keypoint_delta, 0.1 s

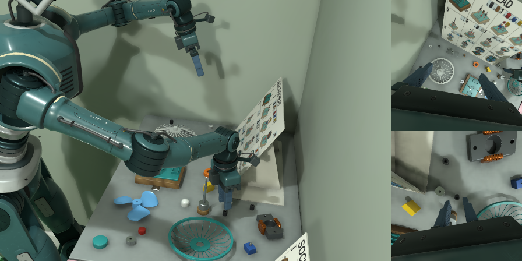R 151 834 1164, 10 99 3, 34 -1 -94, 29. L 51 557 1528, 36 93 5, 13 1 -99, 110. Base. Camera 882, 4 46 89, 100 -8 0

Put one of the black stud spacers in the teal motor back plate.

R506517499499500502498500502 L500500500 B500500500
